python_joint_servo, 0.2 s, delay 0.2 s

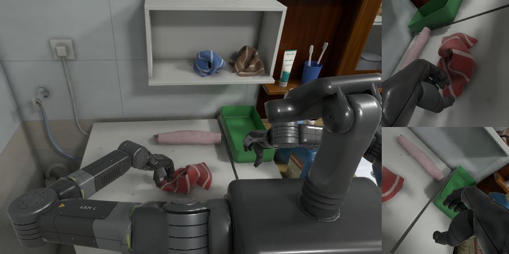R joints 82 30 -81 123 43 -90 78, 441 -28 134, 10 2 -99, 98 19 10, 60, tips 15 9 124, 21 84 125, 4 85 125, -13 84 122, -27 86 110. L joints 53 75 -63 115 81 -44 -7, 425 279 33, 3 -3 -100, -73 68 -4, 22, tips 15 -28 125, 21 -65 125, 4 -65 125, -12 -66 122, -28 -68 109. Torso joints 293. Base. Camera -301 249 786, 81 -7 -58, -6 -100 3
right.servo_j([1.438, 0.517, -1.405, 2.141, 0.750, -1.574, 1.357])
right.gripper.move(0.060)
right.move_thumb(0.015, 0.009, 0.124)
right.move_index(0.021, 0.084, 0.125)
right.move_middle(0.004, 0.085, 0.125)
right.move_ring(-0.013, 0.084, 0.122)
right.move_little(-0.027, 0.086, 0.110)
left.servo_j([0.917, 1.312, -1.101, 2.005, 1.412, -0.775, -0.125])
left.gripper.move(0.022)
left.move_thumb(0.015, -0.028, 0.125)
left.move_index(0.021, -0.065, 0.125)
left.move_middle(0.004, -0.065, 0.125)
left.move_ring(-0.012, -0.066, 0.122)
left.move_little(-0.028, -0.068, 0.109)
torso.move(0.293)
base.move(0.000, 0.000, 0.000)

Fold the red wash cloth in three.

right.servo_j([1.438, 0.516, -1.406, 2.140, 0.751, -1.574, 1.356])
right.move_index(0.021, 0.085, 0.125)
right.move_middle(0.004, 0.084, 0.125)
right.move_ring(-0.012, 0.084, 0.122)
left.servo_j([0.887, 1.297, -1.122, 1.990, 1.376, -0.734, -0.120])
left.move_little(-0.028, -0.067, 0.109)
